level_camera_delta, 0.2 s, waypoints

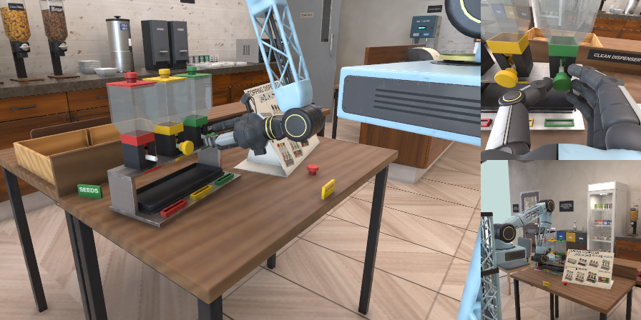R -71 267 964, -80 29 53, 55 -1 83, 33, tips 0 -27 176, 30 21 178, 0 29 179, -30 22 178. Base. Camera 409, 0 33 95, 100 1 0

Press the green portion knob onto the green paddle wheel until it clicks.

R499500501500500500485t500503499i500500500m500494498r500500500
